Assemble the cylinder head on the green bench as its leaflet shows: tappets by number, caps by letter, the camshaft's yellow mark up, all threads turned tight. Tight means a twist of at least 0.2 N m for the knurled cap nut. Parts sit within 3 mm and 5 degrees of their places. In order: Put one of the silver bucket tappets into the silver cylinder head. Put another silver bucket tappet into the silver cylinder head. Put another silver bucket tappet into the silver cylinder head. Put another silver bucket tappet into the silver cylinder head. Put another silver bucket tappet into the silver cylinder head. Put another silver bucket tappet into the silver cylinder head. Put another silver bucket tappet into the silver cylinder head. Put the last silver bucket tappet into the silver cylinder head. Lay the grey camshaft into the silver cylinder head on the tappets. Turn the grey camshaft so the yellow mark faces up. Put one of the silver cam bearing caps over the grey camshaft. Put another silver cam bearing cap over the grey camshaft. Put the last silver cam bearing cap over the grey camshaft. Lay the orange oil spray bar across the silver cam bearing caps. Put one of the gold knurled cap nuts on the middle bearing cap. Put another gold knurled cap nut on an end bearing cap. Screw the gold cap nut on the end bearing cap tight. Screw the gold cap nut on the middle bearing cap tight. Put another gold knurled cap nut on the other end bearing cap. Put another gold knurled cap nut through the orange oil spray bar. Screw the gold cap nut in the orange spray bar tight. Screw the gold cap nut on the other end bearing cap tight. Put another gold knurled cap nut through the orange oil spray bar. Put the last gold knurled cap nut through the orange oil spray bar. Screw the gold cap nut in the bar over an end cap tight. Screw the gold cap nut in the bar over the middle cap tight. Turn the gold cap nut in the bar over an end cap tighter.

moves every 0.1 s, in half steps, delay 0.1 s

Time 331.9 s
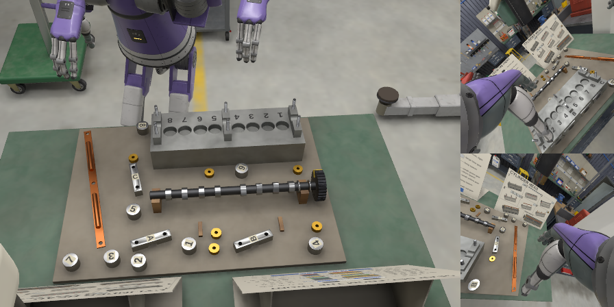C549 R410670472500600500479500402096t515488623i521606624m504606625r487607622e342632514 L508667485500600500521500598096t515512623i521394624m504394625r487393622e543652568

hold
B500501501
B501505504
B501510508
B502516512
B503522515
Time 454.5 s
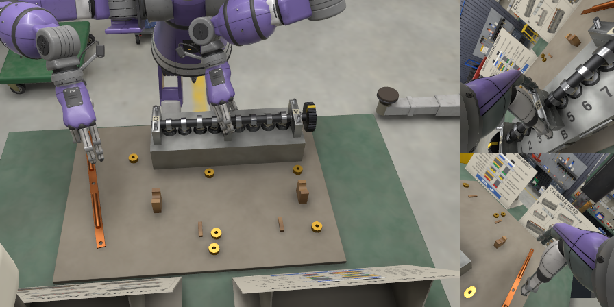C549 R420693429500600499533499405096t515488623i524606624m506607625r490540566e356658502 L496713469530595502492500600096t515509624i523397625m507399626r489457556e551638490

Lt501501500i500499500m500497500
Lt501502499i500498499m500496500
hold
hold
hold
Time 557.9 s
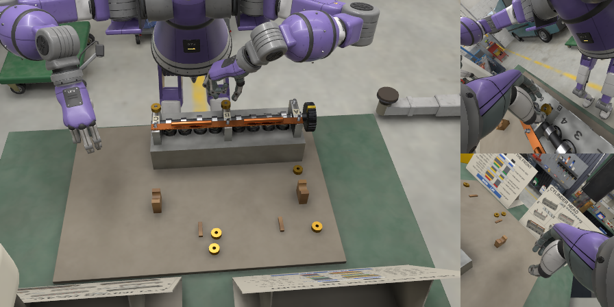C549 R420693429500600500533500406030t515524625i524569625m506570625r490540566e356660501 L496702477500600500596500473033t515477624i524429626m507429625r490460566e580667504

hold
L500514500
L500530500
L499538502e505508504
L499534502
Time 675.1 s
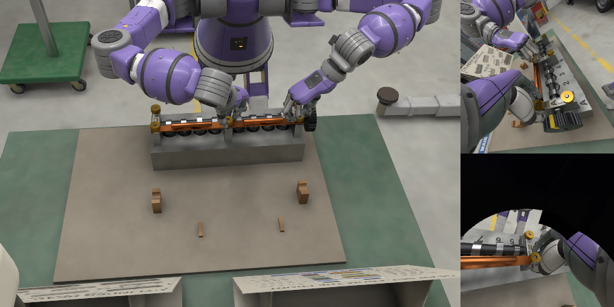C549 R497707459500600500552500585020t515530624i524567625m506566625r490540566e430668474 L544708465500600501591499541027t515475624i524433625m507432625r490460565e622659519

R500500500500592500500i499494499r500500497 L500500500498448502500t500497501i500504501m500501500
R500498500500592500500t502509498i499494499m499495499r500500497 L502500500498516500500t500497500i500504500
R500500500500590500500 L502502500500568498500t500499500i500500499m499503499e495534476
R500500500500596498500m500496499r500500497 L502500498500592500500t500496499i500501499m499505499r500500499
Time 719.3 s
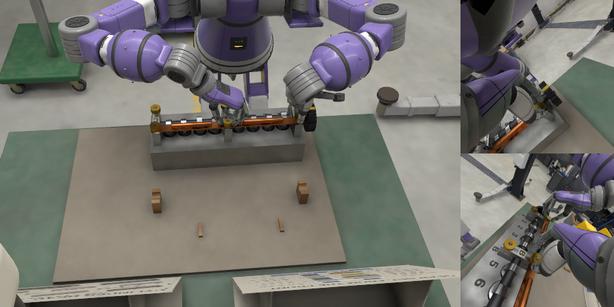C549 R497709460499600500600501497018t511531624i526562625m506565625r490541561e406667488 L544708464501600500490500400016t516472624i524443625m507439625r489457556e591657487

R500500496500540498500m500493498e488482512
R498498498500518498500t501511497r500501497
hold
hold
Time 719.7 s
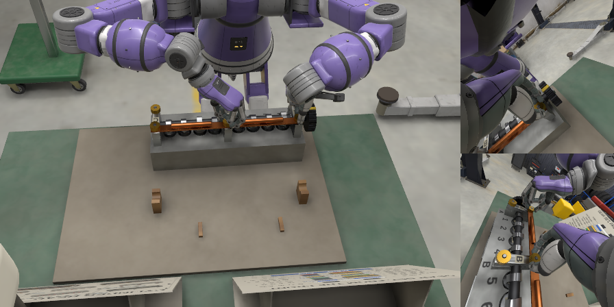C549 R497708460500600500594500465018t517530624i524563625m506563625r490542558e404664491 L544708464501600500490500400016t516472624i524442625m508439625r489457556e591657487

Rt499507498i499497500m500497499r500501500
Rt500502500i500499500m500499500r500500501
Rt500499500i500501500m500501500
Rt500499500i500501500m500502500
Rt500498500i500502500m500502500
Rt500498500i500503500m500503500
Rt500497500
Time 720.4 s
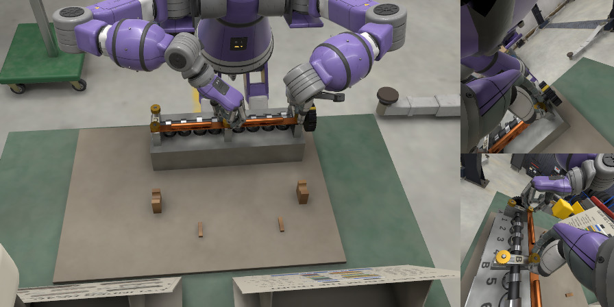C549 R497708459500600500594500465023t517527625i524565625m506565625r490542557e404664491 L544708464501600500490500400016t516472624i524442625m508439625r489457556e591657487

Rt500498500m500503500r500499502
Rt499499500i500502500r500499505
Rt498500500r500499506
R498502500500494500500i499501500r500499505
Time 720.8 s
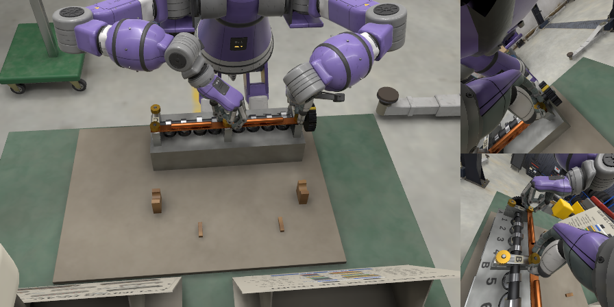C549 R497708459500600500594500465028t517525624i524568625m507568625r490541561e404664491 L544708464501600500490500400016t516472624i524442625m508439625r489457556e591657487

R498500500500472500500i499501500r500500504
R498500500500450500500
R498498500500440500500
R498498500500446500500
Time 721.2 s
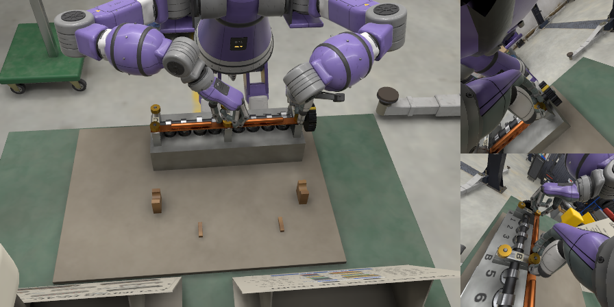C549 R497708459500600500599500488029t515525625i523569625m507569625r490541566e405665490 L544708464501600500490500400016t516472624i524442625m508439625r489457556e591657487

R498498500500468500500
R498500500500488500500
hold
Rt500504500i500497500m500496500
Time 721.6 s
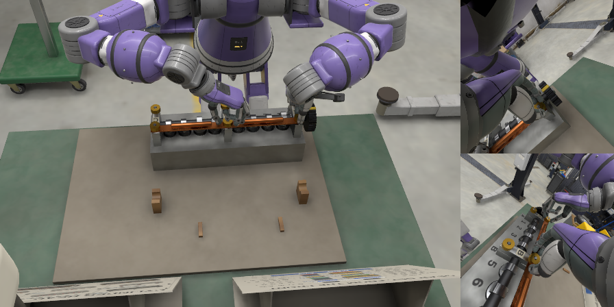C549 R497708459500600500600500508029t515525625i523569625m507569625r490541566e408668487 L544708464501600500490500400016t516472624i524442625m508439625r489457556e591657487

Rt500506500i500491500m500495500
Ri500491500m500495500
Rt500505500i500498500m500495500
Rt500502499i500498499
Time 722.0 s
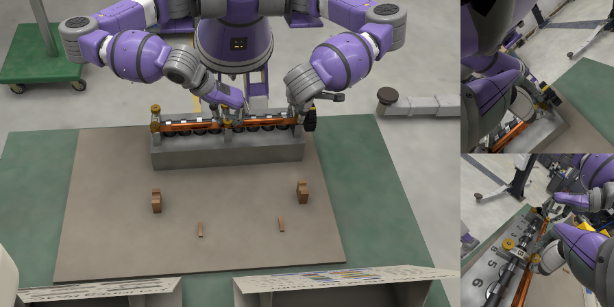C549 R497708459500600500600500508020t515529625i524564626m507564626r490541566e408668487 L544708464501600500490500400016t516472624i524442625m508439625r489457556e591657487

Rt501515495i499491497m499494497r500500499
Rt502525490i498485495m499489494r500500497
hold
R498500500500504500500t503523492r500500497 Lt500469488m497517492
R498500500500520500500i497487496r500500497
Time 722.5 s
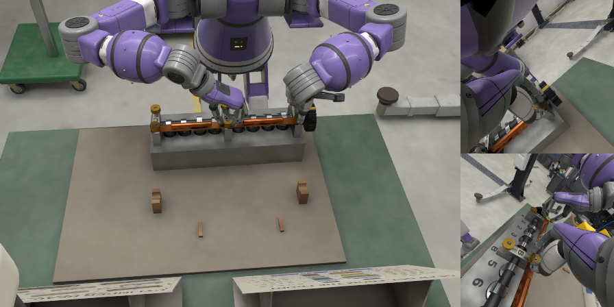C549 R497708459500600500600500508016t515531624i525563625m506562625r490541563e408668487 L544708464501600500490500400016t516471624i524442625m508439625r489457556e591657487

R498500502500534500500m500490496
R498500502500540500500r500501497e484482516
R498500500500540500500
R498500500500540500500
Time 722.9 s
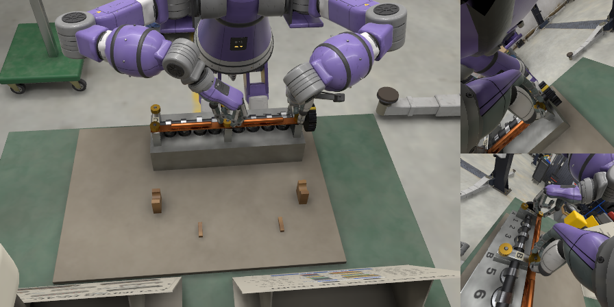C549 R497708459500600500599500484017t515531624i524563626m506562625r490541559e405666489 L544708464501600500490500400015t516471624i524442625m504439625r489457556e591657487

R498500502498540500500r500501497
R498500502498540500500
R498500502500540500500
R500500500500540500500
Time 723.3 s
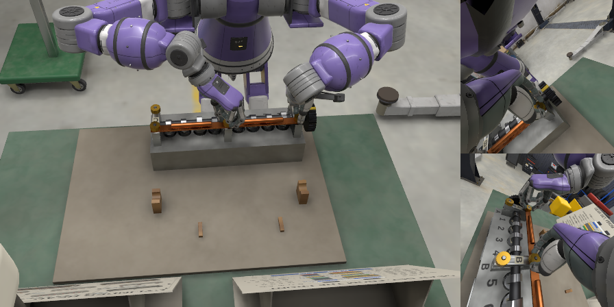C549 R497708459500600500590500457017t515530624i524563625m506562625r490542556e404663491 L544708464501600500490500400015t516471624i524442625m504439625r489457556e591657487

R500500500500534500500t503524491i498486495r500501499 Lt499469487
R498498500500520498500
Rt504528489i497485495m499489495
R500500500500502500500t505529488m499488494
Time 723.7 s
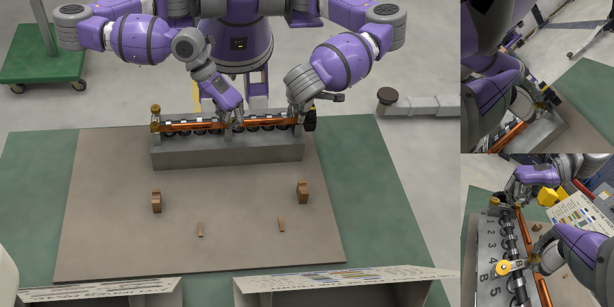C549 R497708459500600500580500440016t514530624i525562625m506562625r490543555e404662491 L544708464501600500490500401015t516471624i524442625m504439625r489457556e591657487

Rt504524492i497488496m500490496e502492500
Rt504526490i498486495m500490495
Rt505530488i498485494m500488495
Rt503521493i498490496m500492496
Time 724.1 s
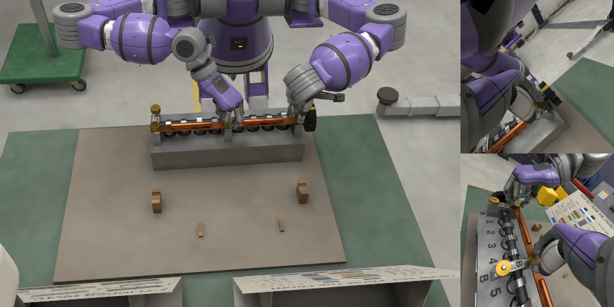C549 R497708459500600500580500440017t515530624i524562625m506562625r490543555e404661491 L544708464501600500490500400015t516471624i524442625m504439625r489457556e591657487

Rt501505499i499498500m500498500
Rt500499500i499501500m500501500
Rt500499500i500502500m500502500
R498500502t500499500i500502500m500502500
Rt500499500i500503500m500503500 Lt498469487
Rt500496500i500505500m500505500r500499503
Rr500499505
Rt500498500r500499506
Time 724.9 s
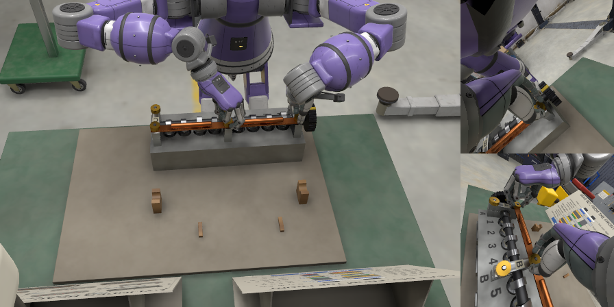C549 R497708460500600500580500440027t514525625i523568626m506567625r490543557e404661491 L544708464501600500490500400015t515471624i524442625m504439625r489457556e591657487

Rr500499505
R498500500500488500500r500499505
R496500500500454500500t501501500r500498504
R496502498500422500500
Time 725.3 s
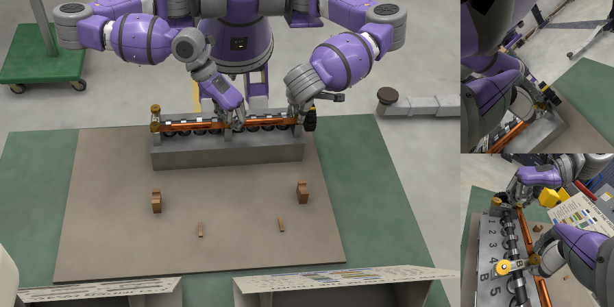C549 R498708460500600500584500445030t514524625i523569626m506569625r490541564e404661491 L544708464501600500490500400015t515471624i524442625m504439625r489457556e591657487

R496502498500400500500e513554478
R498502498500390500500
R498502498500388498500
R500500498500386500500
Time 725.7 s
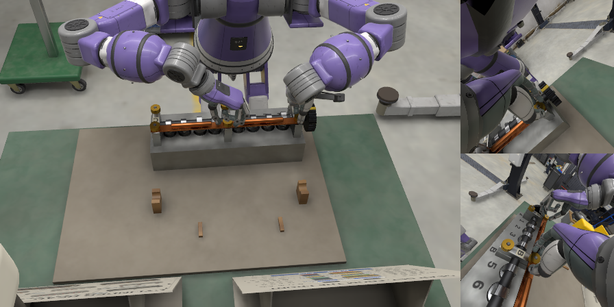C549 R497708459499600500599501513029t515525625i523569625m506569625r490540566e407670487 L544708464501600500490500400015t515471624i524442625m504439625r489457556e591657487

R500500500500384500500e584512443
R500502500500382500500t500502500i500499500
R498502500500382502500t500506500i500495500m500496500e601498451 Lt497469487i497513495
R500500500500386502500e599488459
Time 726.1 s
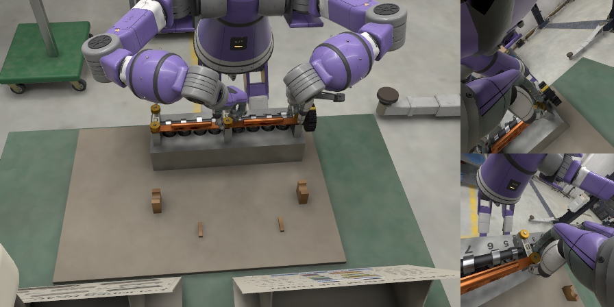C549 R497708459501600500558499581028t515526625i523569625m506569625r490540566e423673477 L544708464501600500490500400015t515471624i524442625m504439625r489457556e591657487

R500498500500448502500t500505500i500495500m500496500e544472485
R496500500500538504500t500501500i500499500m500496501
R492500500498598504500t500504499i500497499m500499500
R492502502498614502500t501508497i499495498m500498498r500501498
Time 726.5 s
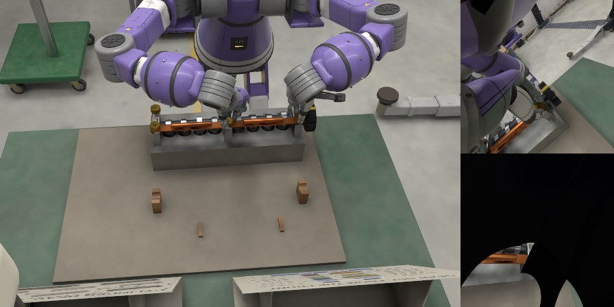C549 R498708459500600500547500588020t515529625i524566626m506564626r490540566e431670473 L544708464501600500490500400015t514471624i523442625m504439625r489457556e591657487

R496500500498616500500t501512496i499494498m500497497r500500497 Lt498470488
R496500500500618500500t502511497m500496498e414486557
R496500502500614498500t505511497r500500497
R498500502498610498500t506508498m500498500r500500497
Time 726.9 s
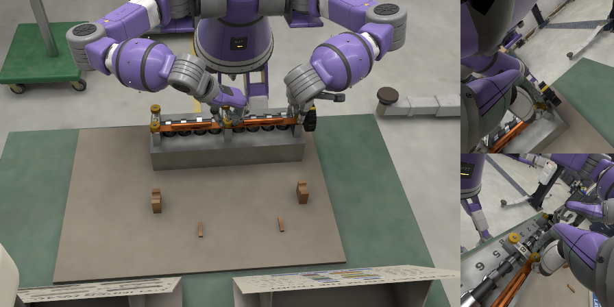C549 R497708459499600501596501527018t511532624i525565625m506564624r490540563e413670483 L544708464501600500490500400016t514471624i523442625m504439625r489457556e591657487

R500498498498596498500t508510498i497494499m500496499
R502498494498570496500t508510498i496496499m500495499r500501497e481474523
R500498490498542496500m500492498
Rt500512496i499498499m500495498r500501497 Lt497471488i498512495m501516492
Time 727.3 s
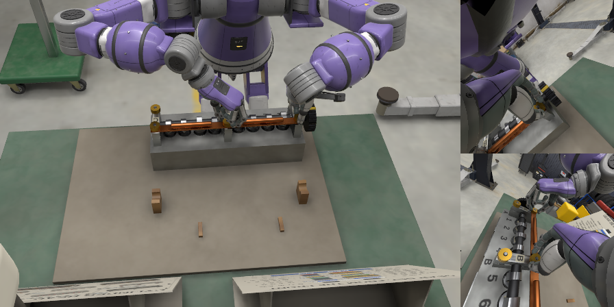C549 R497708460500600501595500469018t519530624i524562625m506564625r490541559e404665490 L544708464501600500490500400016t514472624i523443625m504439625r489457556e591657487

R498500498498504500500
Rt498512497m500497499r500501498
Lm501515492
Rt499506499i500498500m500498500
Rt501500500i500499500m500499500r500499501
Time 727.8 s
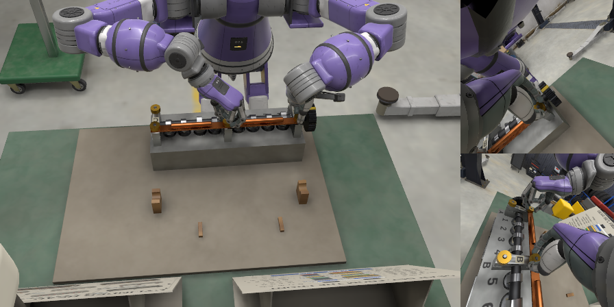C549 R497708460500600500594500465018t518530624i523563625m506564625r490542556e404664491 L544708464501600500490500400016t514472624i523443625m506439625r489457556e591657487

Rt500499500i500501500m500501500 Lt497471489m498514494
Rt500499500i500502500
Rt500498500i500503500m500503500
Ri500503500
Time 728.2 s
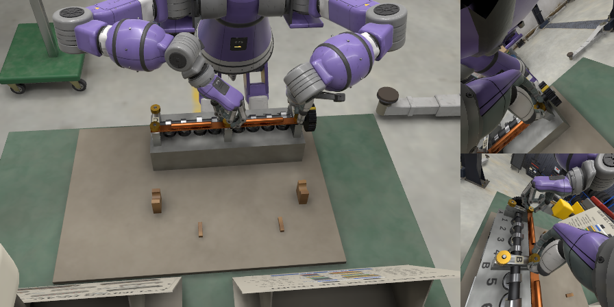C549 R497708459500600500594500465022t519528625i524564625m506565625r490541557e404664491 L544708464501600500491500400016t514472624i523442625m506439625r489457556e591657487

Rt500498500 Li498511496m500515493
hold
Rt499499500i500501500r500500502
Rt498499500i500501500m500501500r500499505
R498500500500488500500t497499500i500501500r500499506
